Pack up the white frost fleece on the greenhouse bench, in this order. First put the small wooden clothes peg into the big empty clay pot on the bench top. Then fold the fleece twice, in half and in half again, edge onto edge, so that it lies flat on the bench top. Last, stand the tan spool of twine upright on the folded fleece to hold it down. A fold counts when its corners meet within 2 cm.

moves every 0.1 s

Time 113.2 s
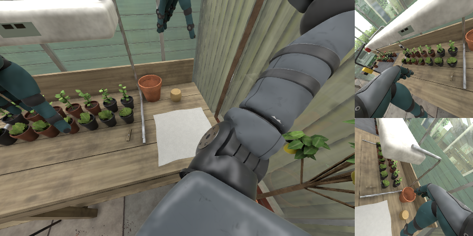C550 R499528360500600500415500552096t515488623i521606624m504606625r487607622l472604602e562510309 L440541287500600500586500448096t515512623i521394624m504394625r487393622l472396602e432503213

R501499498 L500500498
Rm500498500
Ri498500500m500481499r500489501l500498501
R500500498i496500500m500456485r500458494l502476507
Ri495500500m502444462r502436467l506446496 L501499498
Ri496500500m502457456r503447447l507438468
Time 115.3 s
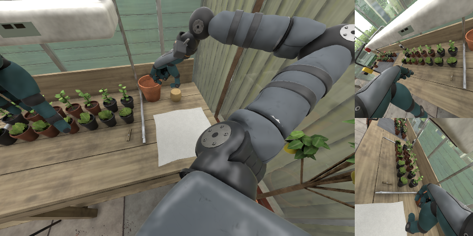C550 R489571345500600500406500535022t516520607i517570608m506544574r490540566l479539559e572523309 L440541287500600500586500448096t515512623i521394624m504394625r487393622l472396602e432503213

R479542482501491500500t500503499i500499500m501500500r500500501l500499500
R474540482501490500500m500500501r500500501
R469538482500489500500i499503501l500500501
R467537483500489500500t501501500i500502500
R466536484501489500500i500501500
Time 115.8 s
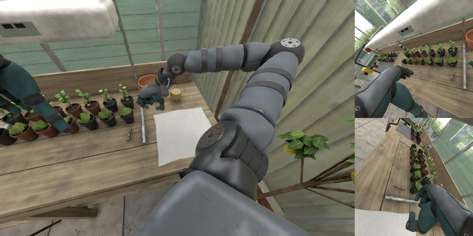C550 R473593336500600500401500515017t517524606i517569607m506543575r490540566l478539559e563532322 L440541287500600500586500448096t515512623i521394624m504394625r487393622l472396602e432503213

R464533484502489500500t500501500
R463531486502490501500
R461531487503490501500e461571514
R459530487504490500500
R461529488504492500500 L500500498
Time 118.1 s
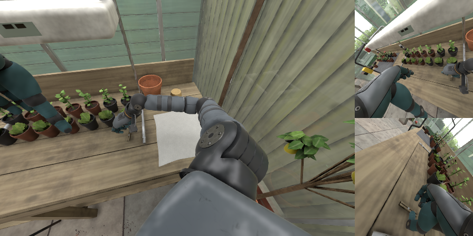C550 R439625330499600507401500490017t517525606i517570608m506544575r490540566l478539559e529581330 L441541287500600500586500448096t515512623i521394624m504394625r487393622l472396602e432503213

hold
R500501499
R500504499500501500500
R501505499
R501505498501501500500
R501505499
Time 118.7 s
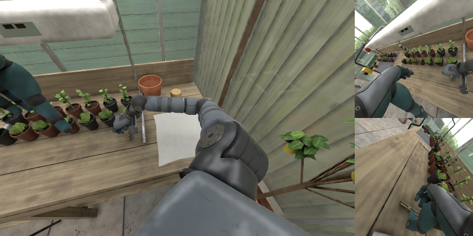C550 R439628330499600507400500491017t517525606i517570608m506544575r490540566l478539559e529582330 L441541287500600500586500448096t515512623i521394624m504394625r487393622l472396602e432502213

R501505499
R501505499
R500505498
R500505499
R501505499
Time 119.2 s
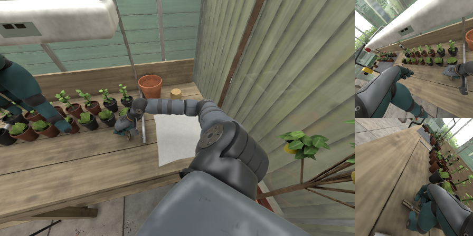C550 R439631331499600507400500491017t517525606i517570608m506544575r490540566l478539559e529583329 L441541287500600500586500448096t515512623i521394624m504394625r487393622l472396602e432502213

R501505499
R500505498
R500505498
R500504499
R500504499
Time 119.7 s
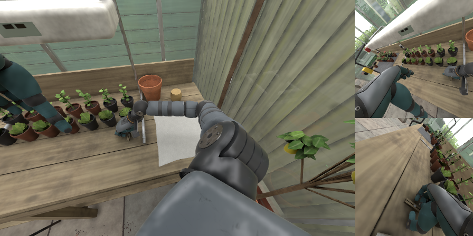C550 R439634331499600507400500491017t517525606i517570608m506544575r490540566l478539559e529584329 L441541287500600500586500448096t515512623i521394624m504394625r487393622l472396602e432502213

R501505499
R501505499
R501507498
R501509498
R501499499
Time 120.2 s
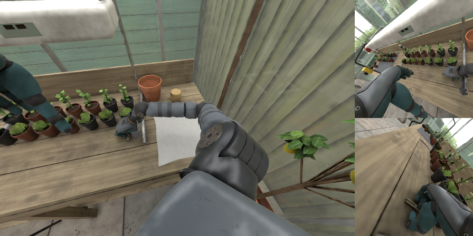C550 R438635331498600508400499491016t517525605i517569606m506543575r490540566l478539559e528585329 L440541287500600500586500448096t515512623i521394624m504394625r487393622l472396602e432503213

Rt500499502i499501503
R501500499500500500500
hold
Rt501500500i499502502
Rt500500499
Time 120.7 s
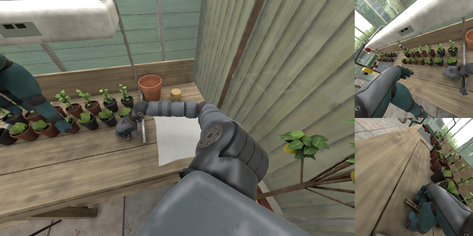C550 R438634331499600507400499491017t517524607i517569608m506543575r490540566l478539559e529585329 L441541287500600500586500448096t515512623i521394624m504394625r487393622l472396602e432503213

hold
Ri500502501
Rt501505500i501496500
Ri501495500
hold
Ri500495500
R502501498t500502500i500495500
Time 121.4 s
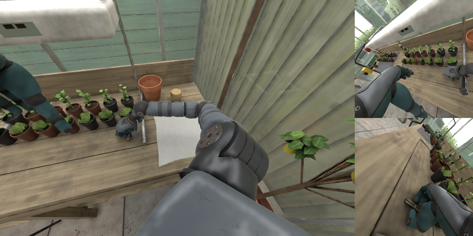C550 R438635331499600507400499491010t518529606i518564608m506543575r490540566l478539559e529585328 L441541287500600500586500448096t515512623i521394624m504394625r487393622l472396602e432503213

Ri500495500
Rt500503500i501495500
Rt500503500i501496500
Rt500504500i501496500
Rt500504500i500496501
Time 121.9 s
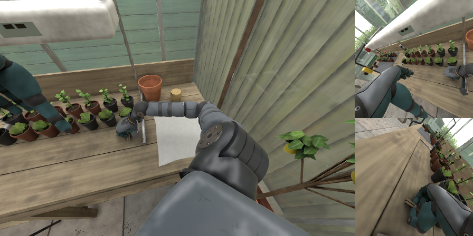C550 R439635331499600507400499491003t518532607i519558607m506543574r490540566l478539559e529585328 L441541287500600500586500448096t515512623i521394624m504394625r487393622l472396602e432503213

Rt500500499i500499499m500500499
Rt500502498i500497498m500500498r500500498l501500498
Rt501505497i501495497m500500497r500500497
Rm500500497l501501497
R501498499t501505498i501494498m500500497r500500497
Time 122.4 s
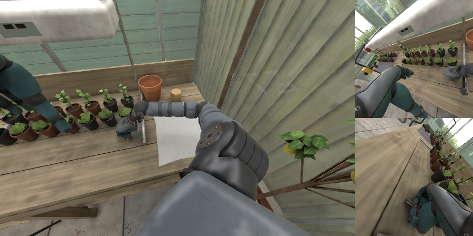C550 R439635331499600507400499491002t518533606i519558607m506544572r490540564l479539557e529585329 L441541287500600500586500448096t515512623i521394624m504394625r487393622l472396602e432503213

R501495499t500505498m500500497r500500497l501500498
R500490499m500500497l500500498
R500485498t500506497m500500497r500500497l500500498
R500481498
R500475499m500500497r500501497l500501498
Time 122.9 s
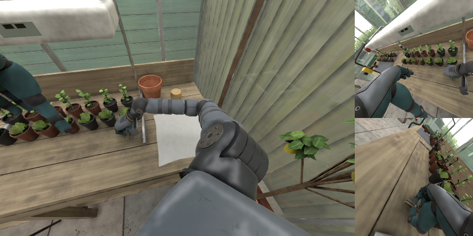C550 R439629330499600508400500491002t518534606i519557608m506544567r490540560l479540554e529583330 L441541287500600500586500448096t515512623i521394624m504394625r487393622l472396602e432503213

R501475499
R501485499m500500497r500501498l500501498
R500496498
Rm500501498r500501498l500501498
hold
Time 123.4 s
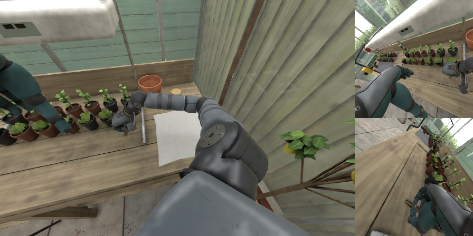C550 R439622331499600507400500491002t518534606i519557608m506544563r490541557l478542551e529581331 L441541287500600500586500448096t515512623i521394624m504394625r487393622l472396602e432502213

R501497499500501500500
R504491500499503500500i501493496r500502499
R507482502498506500500
R512472505497511500500
R516465510496515500500
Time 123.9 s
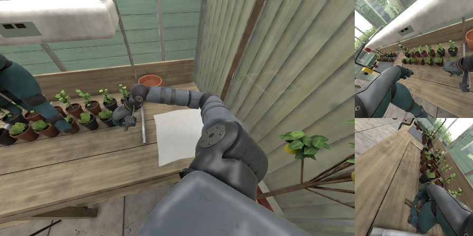C550 R443613333500600504400499504002t518534606i518557608m506545563r490543556l478542551e532577332 L441541287500600500586500448096t515512623i521394624m504394625r487393622l472396602e432502213

R520464518496519500500
R522466526497522500500
R523472533499524499500
R524477539500525499500
R525479542500526500500
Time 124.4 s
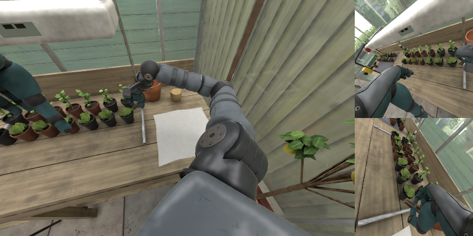C550 R455597351500600500412500547002t518534606i518557608m506545563r490543556l478542551e540566334 L440541287500600500586500448096t515512623i521394624m504394625r487393622l472396602e432503213

R523480542500526500500
R518483544500524500500
R512488546501521500500
R504493547501518499500
R498497550501515499500
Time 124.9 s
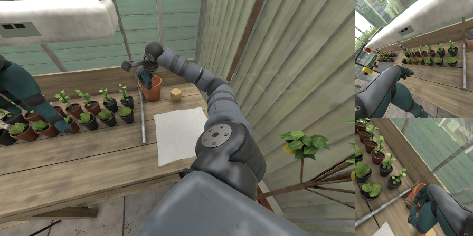C550 R461590377500600499438501579002t518534606i518557608m506545563r490543556l478542551e537565335 L440541287500600500586500448096t515512623i521394624m504394625r487393622l472396602e432503213

R494499551501514500500
R493500549501513500500
R492500546501512500500
R493500539502510499500
R495500527502507499500
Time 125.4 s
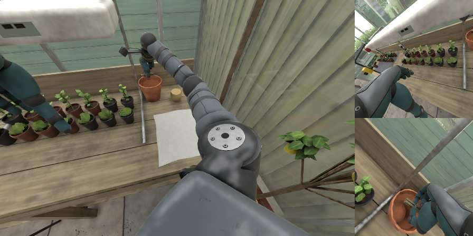C550 R458591402500600499458501591002t518534606i518557608m506545563r490543556l478542551e516563336 L441541286500600500586500448096t515512623i521394624m504394625r487393622l472396602e432502212

R497499516502504500500
R499499506
hold
hold
hold
hold
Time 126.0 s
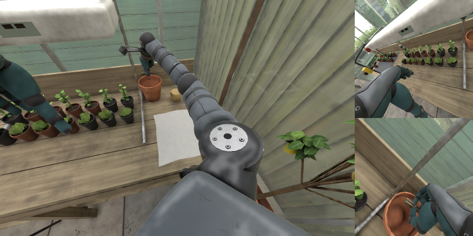C550 R457591406500600500460500592002t518534606i518557608m506545563r490543556l478542551e511561336 L441541286500600500586500448096t515512623i521394624m504394625r487393622l472396602e432502212

hold
R501499497
hold
hold
R501503498
R501509498
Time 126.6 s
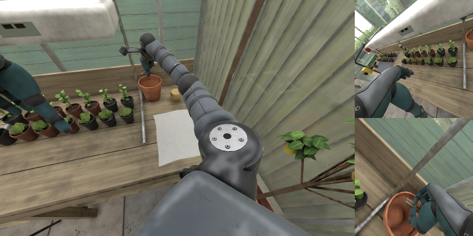C550 R458592406500600500460500592002t518534606i518557608m506545563r490543556l478542551e512561336 L441541286500600500586500448096t515512623i521394624m504394625r487393622l472396602e432502212

R500517498t500505498
R500523498
R501528498
R501531498
R501532498
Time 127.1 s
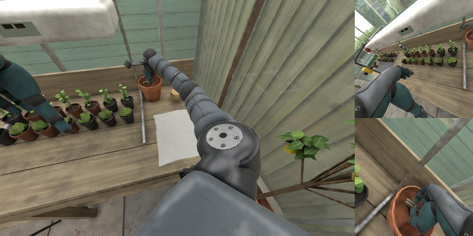C550 R457607406500600500460500592002t518533607i518557608m506545563r490543556l478542551e513567335 L441541286500600500586500448096t515512623i521394624m504394625r487393622l472396602e432502212

R501531498
R501526498
R501520497
R500511497
R500505498t500504498i501495497
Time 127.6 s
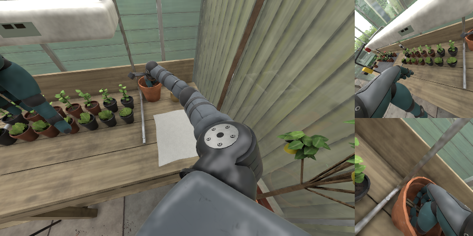C550 R457618406500600500460500592003t518533607i518557608m506545563r490543556l478542551e513572333 L441541286500600500586500448096t515512623i521394624m504394625r487393622l472396602e432502213

Rt500501499i500498499
Rt500499500i500501500
R500500498t500498500
Rt500497501i500502500
Rt500497501i500503500
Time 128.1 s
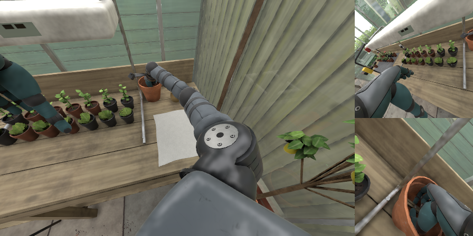C550 R457619406500600501460499592005t518531607i518558608m506545563r490543556l478542551e512573333 L440541287500600500586500448096t515512623i521394624m504394625r487393622l472396602e432503213

Rt500495500i499508500m500500502r500499501l500499501
Ri499510500m500499506r500499502
Rt500499499i499509500m500498507r500498506l501498505
Ri499508500m500499507r500499504l501499504
Rm500500505r500497504l501499506
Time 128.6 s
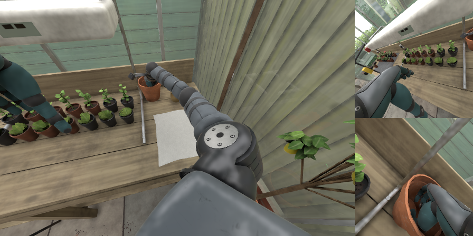C550 R457619406500600500460500592010t518530606i517566607m506543571r490541561l479540555e513573333 L440541286500600500586500448096t515512623i521394624m504394625r487393622l472396602e432503213

R500495498m500501504r500499505
R500491498t500498500l500499504
R500481498r500501504
R500471498t500502499i500497499r500500501
R501463498t500505498i501493498m500500497r500500497l501500497e498483505
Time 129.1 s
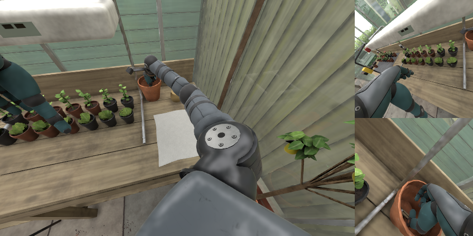C550 R457610406500600500460500592012t517529606i517568607m506544574r490540566l478539560e513570334 L441541286500600500586500448096t515512623i521394624m504394625r487393622l472396602e432502212

R501458497t500506498i501492498l501501497
R502459498t500497501i500501501m500500501r500500501l500500501
R501464498t500496502i500502502m500500502r500500502l500500502
R501474497
R500483497m500500501r499500501
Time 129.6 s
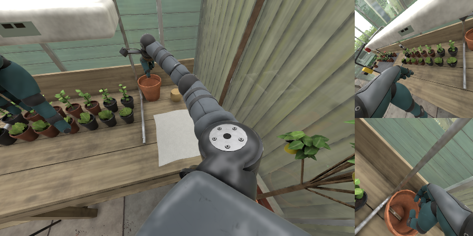C550 R457591406500600500460500592011t517529606i518566608m506544573r491540565l479539559e512561336 L441541286500600500586500448096t515512623i521394624m504394625r487393622l472396602e432502212

R501491498
hold
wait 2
Rt500499501i499501502m500500501
Rt501493509i499509511m500501510r500500503l500500501
Rt501481516i500524517m498512532r500500523l501498514
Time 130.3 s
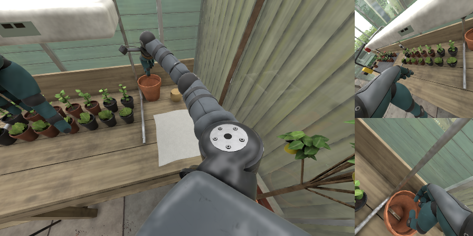C550 R458590406500600500460500592014t517527609i517569612m506543576r490540566l479539559e512561336 L441541286500600500586500448096t515512623i521394624m504394625r487393622l472396602e432502212

Rt499470516i502532514m498541547r498523550l499509538
Rt499468509i504526506m498554541r497559552l494540547
Rt499480502i504513500m500546520r498561533l490562531
Rt498489498i502505499r500543508l494553508
Rt498495499i501504499m500514499r501516499l498530494
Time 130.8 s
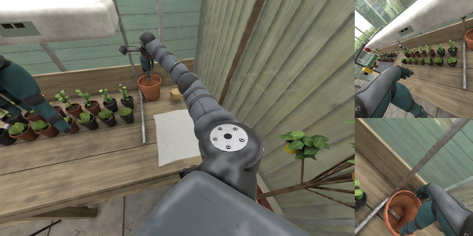C550 R458590406500600500460500592094t517491624i521602625m504598626r487598623l471592608e512560336 L441541286500600500586500448096t515512623i521394624m504394625r487393622l472396602e432502212

Rr500509498l501512494
Rr500506499
hold
R503499495500497500500t500505501i500495501m500494500r500494500l500496502 Lt500495501i500505501m500506500r500506500l500504502
R508499492500492500500t500511501i500489501m500488500r500488500l500492504 Lt500489501i500511501m500511500r500511500l500508504
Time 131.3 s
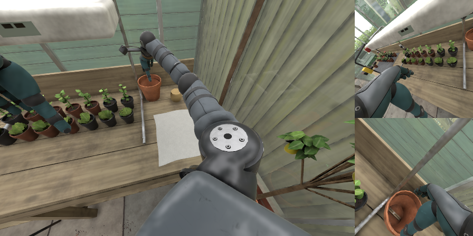C550 R458590405500600500458500591096t515489623i521605625m504605625r488605622l473600604e513561336 L441541286500600500586500448096t515511623i521395625m504395625r487394622l472396603e432502212

R517500486500485500500t500515501i500488501r500488500l500489505 Lt500489501i500512501m500512500r500512500l500508504
R527501479500477501500t500513500i500488500m500488500r500489500l500491503 Lt500487500i500512500m500512500r500512500
R535501473499469501500t500511500i500489500m500488500r500489500l500495501 L503503499500501500500t500488500i500511500m500512500r500512500l501506503
R540501469499463500500t500504500i500498500m500498500r500494500l500499500 L505508502501503500500t500491501i500504500m500502500r500506500l501506503
R542502467500460500500t500509500i500495500m500497500r500495500l500499500 L507518506501506499500t500498500m500501500r500501500l500508502
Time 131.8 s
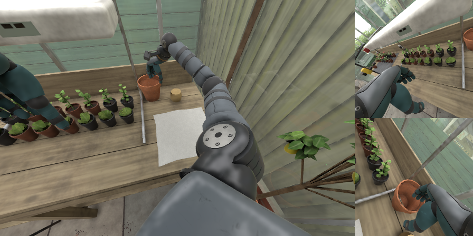C550 R473591394500600500421500561065t515507624i521587626m504587626r488587622l473588609e536563335 L441543287500600500585500447064t515492625i521414626m504413625r488413622l472407608e432503213

R542503468500460500500t500502500m500497500e543482491 L511529510501510499500t500499500i500500499m500501500r500502500l500504501
R540506471499460500500t500504500i500497500m500497500e532478491 L514537514502514499500t500486499i500508500m500506500l500503500
R540509472499460500500t500499500i500499500e521478493 L517542517503516498500t500500499i500501500m500502500r500502500l500497499
R541511473499460500500t500499500m500499500e514481495 L519545518503516498500t500496500i500504501m500502500r500501500l499498499
R541511473500460501500e507483497 L519546518502516498500t500506500i500499500l499497499
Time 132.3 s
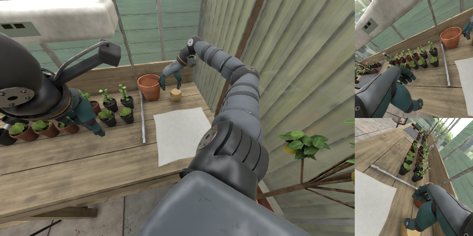C550 R495595380501600500401501489060t515510624i521585626m504586626r488585622l473587609e554551331 L449564296504600503568500427058t515488624i521416626m504414625r488414622l473415610e426513220

R541511473500460501500e504488498 L519545517502516498500l499498499
R541512472499460500500e501493498 L519545517503516498500m500501500
R541513471499460500500e501491498 L519545518503516498500i500499500
R540516469500461500500 L519545518503516498500e497538520
R539518467500462500500 L519543520503515498500e498550521
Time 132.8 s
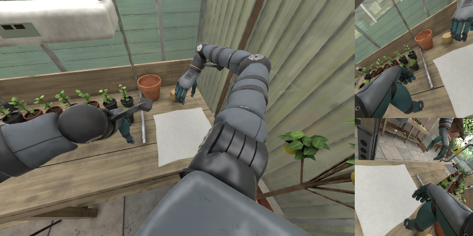C551 R516603366499600501435500424060t515510624i521584626m504585626r488585622l473587609e555542329 L460590307509599505542501409059t515490624i521416626m504416625r488415622l473417611e424529230

R537519465499462499500 L520541522502513498500e502558521
R537521464499463499500 L522539524502512498500e509561522
R537522464499463500500 L523538526502510498500e518560521
R534522467500466500500 L523537526502508499500e524557517
R529524472500471500500 L520536523502506499500e527551513
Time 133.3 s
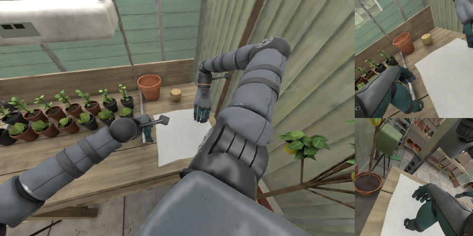C550 R535615348500600500499500400060t515510624i521584626m504585626r488585622l473587609e558532325 L473612321514599505521502402060t515490624i521416626m504416625r488415622l473417611e430561240

R521524479499478500500 L515533517501505499500e525539509
R512523486499486499500 L510530510e520527505
R506520492500493499500 L505523505501501500500e515521502
R503514496 L502515501e510516499
R501507498 L500508499e506510499
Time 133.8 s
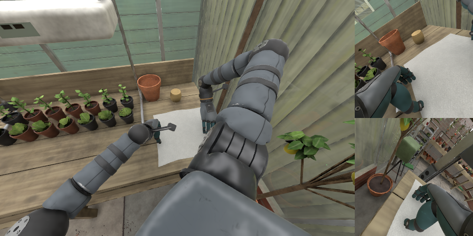C551 R541627342500600499523499403060t515510624i521584626m504585626r488585622l473587609e557534326 L478626327515599505516502401060t515490624i521416626m504416625r488415622l473417611e439576242

R501502499 L500503498
R500500499
hold
hold
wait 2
L500499497
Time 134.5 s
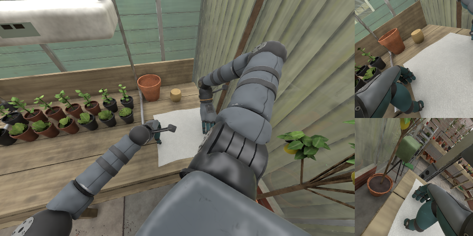C550 R541627342500600499523499403060t515510624i521584626m504585626r488585622l473587609e557535326 L478627327515599505516503401060t515490624i521416626m504416625r488415622l473417611e439577242

R500499499
L500499498
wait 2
R501502499 L501502499
R501505500 L503506499499500500500
R501505500 L503509499
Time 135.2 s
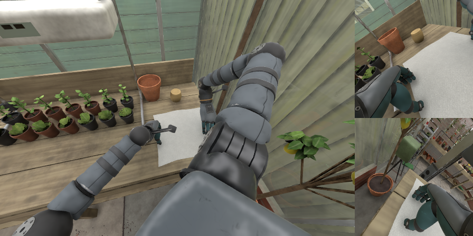C550 R541628343500600499523499403060t515510624i521584626m504585626r488585622l473587609e557536327 L478629327515599504516502401060t515490624i521416626m504416625r488415622l473417611e440577242

R500503499 L502509499
R500502498 L501507499
R500502499 L501507497
R500502500 L501506497
R500502499 L500505498m500499501
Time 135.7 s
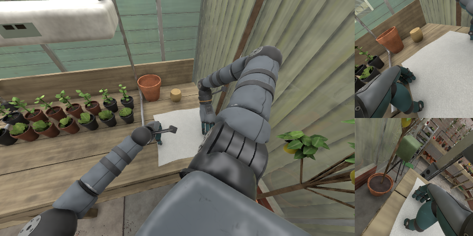C550 R541630343500600499523499403060t515510624i521584626m504585625r488585622l473587609e557538328 L479630328515599505516502401060t515491624i521416626m504416625r488415622l473417611e441578243

R500502499t500501500r500496500l500496500 L500504498t500496500i500501500m500500501r500505500l499498498
Rt500509500i500496500m500497500r500495500l500495500 Lt501488500i500505500m500502501r500506500l499502498
Rt501517499i500492500m500495500 Lt501480498i500509499m500504500
Rt501522497i500489499m500494499r500497500l500498500 Lt501479497i500510499m500506499r500504500l500503499
Rt501520497i500489499m500493499r500496500l500496500 L500504497t501482497i500510499m500509499r500505500l500505500
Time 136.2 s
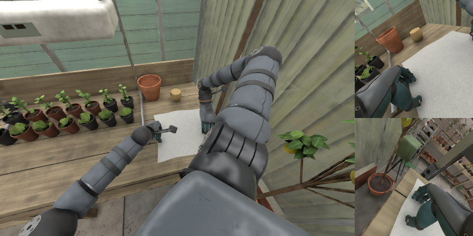C550 R541630343500600500523500403043t516522624i521578625m504581625r488580622l473582609e557538328 L479630328515599505516503401039t516475623i521424625m504418624r488421622l472419609e441578243

R501502498i500491499m500493499r500493500l500493500 Lt500493499m500508500r500507500l500507500
Rt500503500m500494500r500492500l500492500 Lt500500501i500503500l500505500
R500502499501500501500t499497501m500495500r500493500l500493500 Lt499508502i500498500m500501501r500501500l500501500
Rt499495501i500498500r500494500l500495500 L500503497t499513503i500494501m500499502r500497500l500497500
Rt499495502m500498501l500496500 Lt499514502i500494501m500498502r500496500l500496500
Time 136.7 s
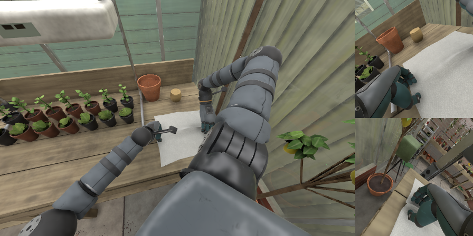C550 R541630343500600499523499403026t516531622i521571625m504573624r488570622l473572609e557538328 L479630328515599505516503401031t516472623i521427625m504425624r488425622l472424609e441578243

R500502500t500495502i500499501r500497500 Lt499513501
Ri500500501 Lt499514501m500497501
Ri500499500m500499500r500498500l500498500 Lt499514501m500495502
Rm500498500r500498500l500498500 Lt499513501
Rl500498500 Lt499513501m499495502
Lt499514501m499494502
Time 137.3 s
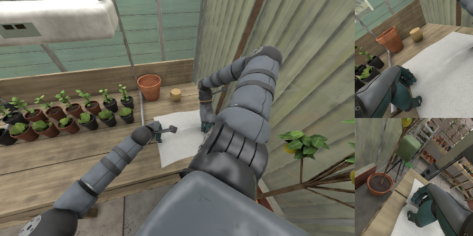C550 R541630343500600500523500403027t515529623i521570625m504571625r488566622l472568609e557537328 L479630328515599505516502401040t515480624i521423626m504426625r488423622l472421609e441578243

R500502499t500496500 Lt500506501i500502500m500498501r500502500l500502500
Rt500494501i500501501m500501500r500504500l500504500
Rt500491501i500503500m500503500r500508500l500508500
Rt500491501i500504500r500509500l500509500 Lm500497501
Rt500491501i500504500
Rt500492501i500504501
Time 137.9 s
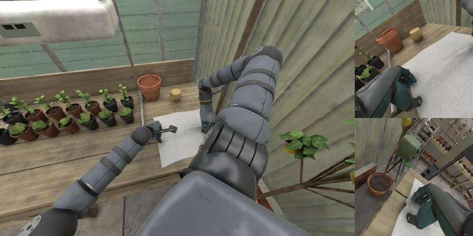C550 R541630343500600500523500403036t515523624i521573625m504574625r488575622l472577609e557537328 L479630328515599505516502401039t515480624i521425626m504427625r488425622l472423609e441578243

Rt500492501m500501501 Lt500506501
Rt500493501i501503501m500501501 L499503497m499496501
Rt500501500i501500500r500495500l500495500 Lt500499500i500502500m500500501r500505500l500505500
Rt501510498i500496499m500498499r500494500l500494500 L500504497t500490498i500506499m500503500r500507500l500507500
Rt501518497i500492499m500496499 Lt501482496i500510498m500505499
